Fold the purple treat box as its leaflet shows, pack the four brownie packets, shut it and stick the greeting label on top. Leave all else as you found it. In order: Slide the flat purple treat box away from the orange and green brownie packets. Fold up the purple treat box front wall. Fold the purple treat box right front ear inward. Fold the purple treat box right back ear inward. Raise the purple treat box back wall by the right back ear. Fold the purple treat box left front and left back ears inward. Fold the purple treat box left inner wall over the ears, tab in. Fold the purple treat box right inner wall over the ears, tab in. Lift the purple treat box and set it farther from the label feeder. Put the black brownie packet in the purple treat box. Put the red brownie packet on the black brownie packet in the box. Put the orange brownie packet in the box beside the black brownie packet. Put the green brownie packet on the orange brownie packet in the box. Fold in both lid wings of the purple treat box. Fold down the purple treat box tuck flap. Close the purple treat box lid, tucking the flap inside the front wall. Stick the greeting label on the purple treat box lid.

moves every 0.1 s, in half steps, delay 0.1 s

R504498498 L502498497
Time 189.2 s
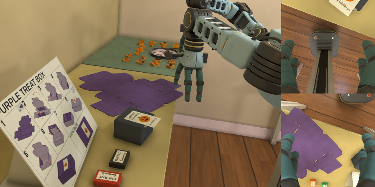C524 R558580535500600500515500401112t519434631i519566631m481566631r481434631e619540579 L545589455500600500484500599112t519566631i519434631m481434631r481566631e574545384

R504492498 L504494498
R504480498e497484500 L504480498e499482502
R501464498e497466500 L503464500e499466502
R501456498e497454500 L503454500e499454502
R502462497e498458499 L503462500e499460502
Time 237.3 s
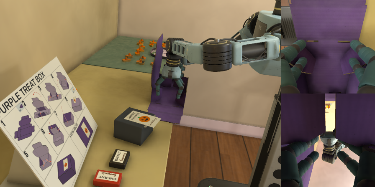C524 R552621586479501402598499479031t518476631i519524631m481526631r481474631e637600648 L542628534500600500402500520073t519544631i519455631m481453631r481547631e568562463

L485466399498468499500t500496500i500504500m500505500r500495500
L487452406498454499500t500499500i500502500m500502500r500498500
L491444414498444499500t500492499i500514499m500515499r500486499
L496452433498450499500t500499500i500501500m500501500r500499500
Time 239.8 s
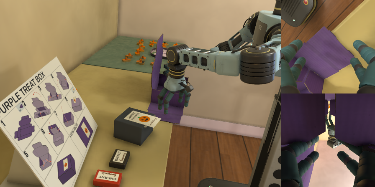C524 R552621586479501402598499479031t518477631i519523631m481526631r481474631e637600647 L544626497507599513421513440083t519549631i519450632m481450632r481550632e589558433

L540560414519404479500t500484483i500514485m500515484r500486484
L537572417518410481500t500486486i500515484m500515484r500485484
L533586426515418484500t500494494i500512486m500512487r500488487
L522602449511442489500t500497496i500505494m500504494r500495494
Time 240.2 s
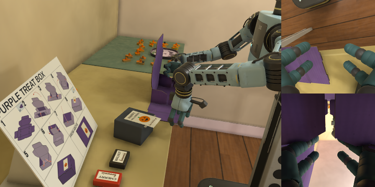C524 R552621586479501402598499479031t518476631i519523631m481526631r481474631e637600647 L550636483507596528463528411047t519530615i519466619m481467618r481533618e603558424

L512614471508464493500i500503496m500502496r500497496
L503620492t500498498i500502499m500502499r500497499
L501618506t500493497i500511495m500511495r500489495e456540527
L503588528t500498499i500503499m500503499r500497499
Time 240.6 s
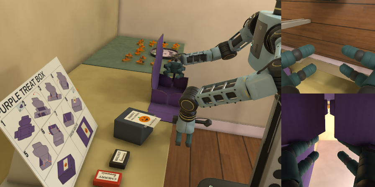C524 R552621585479501402598499479031t518476631i519523631m481526631r481474631e637600647 L553653477504594535489535407038t519527611i519473612m481473611r481527611e605560423

L506550551t500501500i500498499m500498500r500502500
L507500559
L508462555
L505426545499502502500
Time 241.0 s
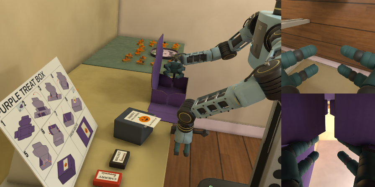C524 R552621585479501402598499479031t518476631i519523631m481526631r481474631e637600647 L554664482504594535490535407035t519525610i519475610m481475610r481525610e599565427

L503406538499504502500
L496394540500510500500
L487394546498514499500
L468404556498522499500
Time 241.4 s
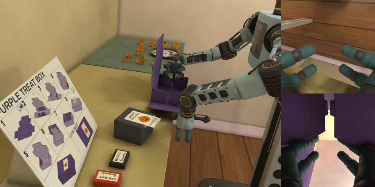C524 R552621585479501402598499479031t518476631i519523631m481526631r481474631e637600647 L554651489503594534488534407036t519526610i519474611m481474611r481526611e601561425

L451414566498524499500
L445422573
L447426578e437492542
L457428578501498498500
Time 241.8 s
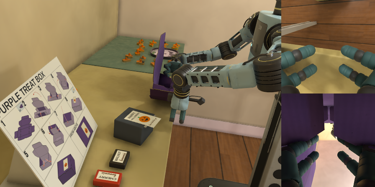C524 R552621586479501402598499479031t518476631i519523631m481526631r481474631e637600647 L548636498508594533478534409036t519526610i519474611m481474611r481526611e595560429

L464430581500492500500
L472436587500490500500
L480442594
L488456600
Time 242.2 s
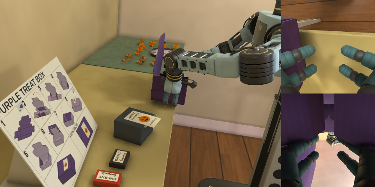C524 R552621586479501402598499479031t518476631i519523631m481526631r481474631e637600647 L542625510507594533480534408036t519526610i519474611m481474611r481526611e586559435

L497470604
L504496605
L510522600
L514552585490500503500
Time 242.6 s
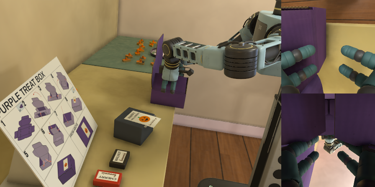C524 R552621586479501402598499479031t518476631i519523631m481526631r481474631e637600647 L541619526507594533481534408036t519526610i519474610m481474611r481526611e578559444

L512576566475500506500
L509594540454500510500i500499501e452510600
L505602519439500513500
L502576504447500512500m500498502
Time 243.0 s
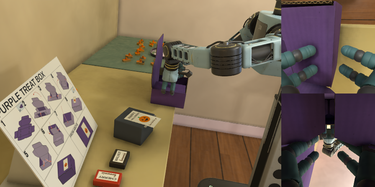C524 R552621585479501402598499479031t518476631i519523631m481526631r481474631e637600647 L543629538505597523480524405036t519526610i519474610m481475610r481526611e571562457

L498544499465500508500
Lm500498502
hold
hold
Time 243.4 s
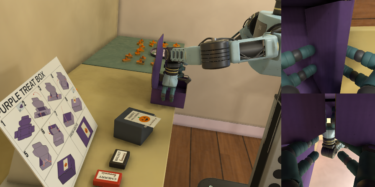C524 R552621586479501402598499479031t518477631i519523631m481526631r481474631e637600648 L543638538500600501480501402036t519526610i519474611m481473611r481526611e566562468

hold
hold
L499504494497500500500t500496498r500497498
L499508492494500501500
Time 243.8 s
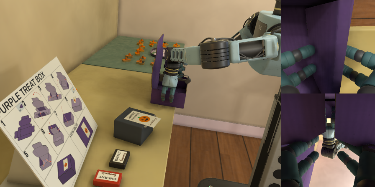C524 R552621586479501402598499479031t518477631i519523631m481526631r481474631e637600648 L543639538500600500480500402036t519526610i519474611m481473612r481526611e566562469

L497512488492500501500
L497512488492500501500t500495500r500496500
L498514486490500503500r500495500
L498512486490500503500t500495500r500495500
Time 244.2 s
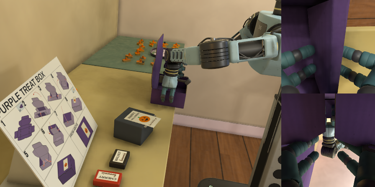C524 R552621586479501402598499479031t518477631i519523631m481526631r481474631e637600648 L542640536499600496480496402031t519520609i519474611m481473612r481522609e566562470

L498512486490500503500t500495500r500495500
L497512488492500501500t500495500r500495500
L497514488t500495500r500495500
Lt500495500r500495500
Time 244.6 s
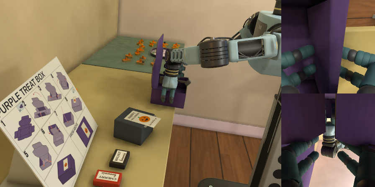C524 R552621586479501402598499479031t518477631i519523631m481526631r481474631e637600648 L542641535498600491480491402025t519514609i519474610m481473612r481516609e566562471

L497512488497500500500t500495500r500495500
L497512488t500501500r500495500
Lt500500499i500501500m500501500r500499500
Lt500495496i500509496m500510496r500494495
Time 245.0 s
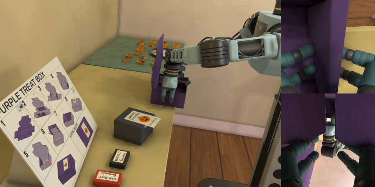C524 R552621586479501402598499479031t518477631i519523631m481526631r481474631e637600647 L542641535498600491480490402023t519512610i519474610m481473612r481512610e566562471

Lt500489492i500517490m500518490r500487488
Lt500487490i500522486m500523486r500482484
Lr500484486
Lt500490492i500519489m500520489
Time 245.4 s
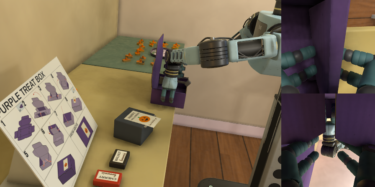C524 R552621586479501402598499479030t518477631i519523631m481526631r481474631e637600648 L542641534498600490480490403013t519508606i519479607m481478608r481508606e566562471

Lt500494497i500512494m500512494r500490493
Lt500492498i500511494m500510493r500488494
hold
L500504500497500500500t500493497i500510494m500509494r500490494
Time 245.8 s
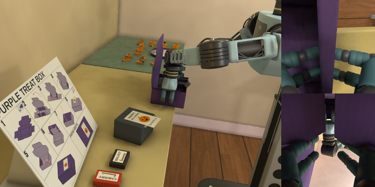C524 R552621586479501402598499479030t518477631i519523631m481526631r481474631e637600647 L542642533498599490480490403003t519504605i519484605m481484606r481504605e566562471

L500512500492500501500t500495497i500509495m500507495r500492495
L500522500485500503500t500496498i500507496m500506496r500494496
L500530500485500503500i500506497m500505497r500495497
L500536500488500503500t500497499i500506497m500505497r500495497
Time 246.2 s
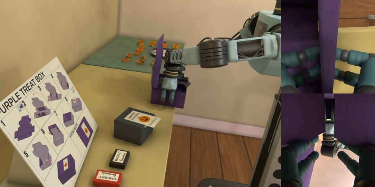C524 R552621586479501402598499479030t518476631i519523631m481526631r481474631e636600647 L542642533497599486481485403003t519503605i519484605m481483606r481503605e566562472

Li500505498
L500534500t500497500m500504498r500495498
Li500503501m500503500
Lt500497500m500502500r500496500
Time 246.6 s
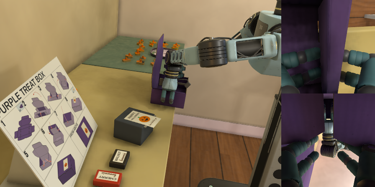C524 R553621586479501402598499479031t518476631i519522631m481526631r481474631e636600647 L542643533495598483481482403003t519504605i519484603m481484604r481504603e565563475

hold
Lm500502501
R506502502504500495500t500496501i500506501m500502501r500498501 L500522500t500499500i500501501m500501501r500498500
R520482503516498490500t500489501i500513501m500510501r500490501 L500510500t500500499i500499500m500500501r500500499
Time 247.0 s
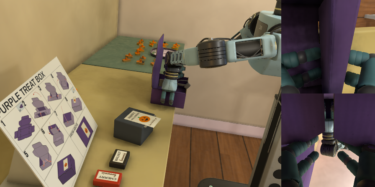C524 R552621586479501402598499479030t518476631i519522631m481526631r481474631e636600647 L542644533496598483481482403004t519504606i519484603m481484603r481505604e565563475

R532464508531498484500t500481501i500521501m500517501r500483501 L502502501498500499500t500502499i500498500m500498500r500502499
R537450511545498479500t501483499i500520500m500518500r500482500 L502496501t500504500i500496501m500496502r500504500
R532456518556498481500t501489499 L502488501501500498500t500517501i500491507m500490508r500515502
R520474526566496484500 L503482500t500528511i500476525m500473526r500532513
